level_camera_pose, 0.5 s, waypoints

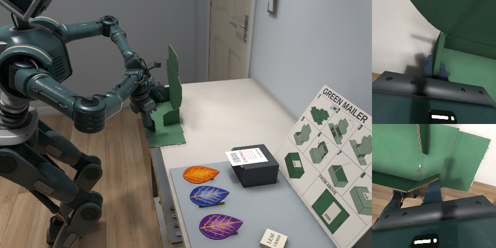R -148 648 1167, 17 97 17, 62 3 -79, 0. L -122 673 1450, 53 84 12, 22 0 -98, 9. Base. Camera 1479, 0 49 87, 100 0 0
R463662542517597517562503421000 L470668613553584512522500402009 B500500500

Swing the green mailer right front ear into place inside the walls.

R467662560518597517534511406000 L470668613554584511521499402000
